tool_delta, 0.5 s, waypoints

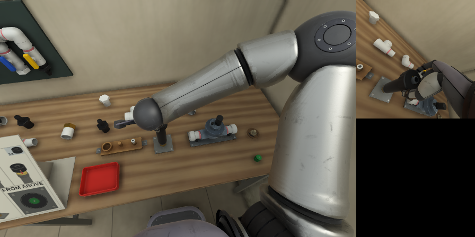R -66 444 292, 0 100 -1, 8 1 100, 32, tips 12 9 105, 14 71 105, 6 36 56, -9 34 51. Base. Head -9 55. Camera 623, 0 82 57, 100 0 0

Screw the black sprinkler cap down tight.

R501501501499501644485t503529493i502470494m500501496r500502496 B500500500
